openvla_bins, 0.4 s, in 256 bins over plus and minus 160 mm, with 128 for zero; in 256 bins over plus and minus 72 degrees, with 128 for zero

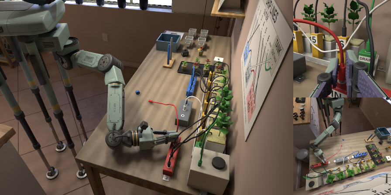R 113 157 848, 99 -7 11, 13 60 -79, 10. Base. Camera 724, -1 -78 -63

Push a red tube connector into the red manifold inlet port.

128 133 132 128 128 128 0 128 128 128
